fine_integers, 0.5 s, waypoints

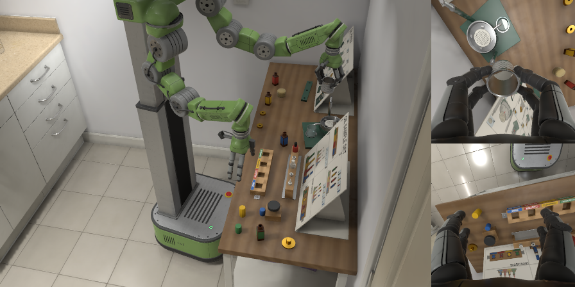R 413 -320 172, 0 0 -100, 0 100 0, 126, tips 18 -74 147, 18 74 147, -18 74 147, -18 -74 147. L 609 242 236, -1 0 -100, -96 27 1, 36, tips 19 25 146, 18 -26 146, -18 -29 147, -18 29 146. Base. Camera 875 -1453 1350, -34 67 -66, 91 40 -6
41283,-31971,17174,-3,-31399,10,12610,1843,-7384,14667,1842,7366,14673,-1842,7366,14673,-1842,-7366,14673,60852,24219,23622,18952,-24995,-155,3562,1919,2537,14631,1842,-2626,14623,-1842,-2861,14652,-1842,2865,14634,0,0,0

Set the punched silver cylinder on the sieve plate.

41306,-32045,17135,-3,-31398,11,12610,1843,-7381,14669,1842,7362,14675,-1842,7362,14675,-1842,-7362,14675,65711,15588,24143,16861,-26556,14,2098,1864,1465,14340,1842,-1148,14234,-1842,-1083,14169,-1842,1083,14150,7,-9,-1
